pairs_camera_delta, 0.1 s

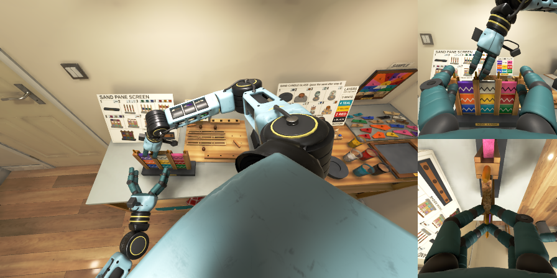R -258 53 621, -42 47 78, 0 86 -51, 6, tips 18 -11 131, 19 11 130, -19 6 128, -19 -6 128. L -224 128 532, 1 -87 49, 100 1 0, 110, tips 19 63 131, 19 -63 131, -19 -63 131, -19 63 131. Base. Head -49 55. Camera 759, 0 -57 -82

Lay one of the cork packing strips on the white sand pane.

R: position x=+0 y=+0 z=+0 grip=-6 thumb thumb_x=+0 thumb_y=+2 thumb_z=-1 index index_x=+0 index_y=-3 index_z=-1 middle middle_x=+0 middle_y=-1 middle_z=-1 ring ring_x=+0 ring_y=+1 ring_z=-1 | L: position x=+0 y=+0 z=+0 grip=-1 index index_x=+0 index_y=+0 index_z=+0 middle middle_x=+0 middle_y=+0 middle_z=-1 ring ring_x=+0 ring_y=+0 ring_z=+0 | base forward=+0 left=+0 turn_left=+0.0
